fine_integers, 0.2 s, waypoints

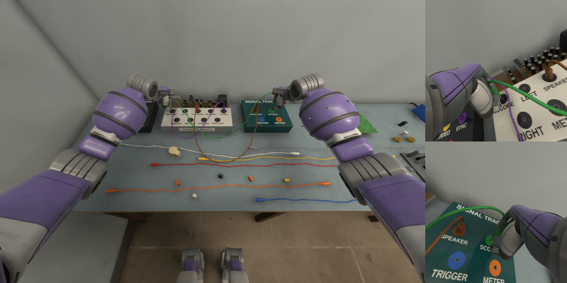R 662 -286 875, 8 5 -100, 98 -20 6, 1, tips 18 36 106, 19 58 108, 7 45 64, -10 43 56. L 662 200 875, 7 -6 -100, -100 -8 -6, 1, tips 18 -35 106, 18 -57 108, 7 -45 64, -10 -43 57. Base. Head 0 55. Camera 150 0 1325, 57 0 -82, 0 -100 0
66175,-28627,87525,24259,19806,1459,50,1816,3556,10612,1875,5758,10801,663,4454,6412,-983,4296,5638,66238,19980,87532,-22972,21339,-1401,59,1779,-3537,10622,1839,-5699,10797,667,-4492,6363,-996,-4266,5666,0,0,0,14,9598

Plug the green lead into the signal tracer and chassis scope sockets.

66160,-28614,86825,24360,19875,1440,0,1911,4735,9944,2052,4560,10108,662,4412,6343,-981,4247,5594,66252,19987,86832,-22902,21281,-1450,0,1896,-4700,9940,2041,-4500,10101,667,-4492,6263,-996,-4266,5566,1,-12,-1,16,9592
